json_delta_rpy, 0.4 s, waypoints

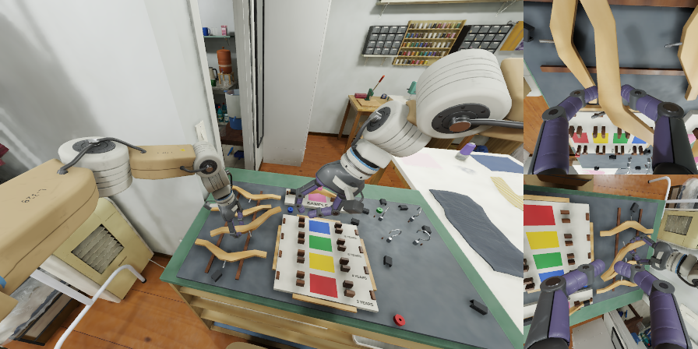R 387 -36 326, -1 42 -91, 0 91 42, 10, tips 0 -15 144, 0 12 143. L 452 165 106, 1 -23 -97, 100 7 -1, 23, tips 0 19 145, 0 -20 146. Base. Head 11 38. Camera 103 17 653, 77 15 -63, 19 -98 0

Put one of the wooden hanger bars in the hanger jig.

{"right": {"position": {"x": 30.3, "y": 1.7, "z": -87.8}, "rotation": {"roll": 18.7, "pitch": 0.0, "yaw": -0.4}, "grip": 0.21, "thumb": {"thumb_x": 0.0, "thumb_y": -6.8, "thumb_z": 1.9}, "index": {"index_x": 0.0, "index_y": 9.6, "index_z": 3.1}}, "left": {"position": {"x": -35.7, "y": -63.9, "z": 36.4}, "rotation": {"roll": -11.3, "pitch": 13.2, "yaw": 25.6}, "grip": 0.06, "thumb": {"thumb_x": 0.0, "thumb_y": -24.7, "thumb_z": -12.3}, "index": {"index_x": 0.0, "index_y": 37.2, "index_z": -19.5}}, "base": {"forward": 0.1, "left": 0.1, "turn_left": 0.0}}
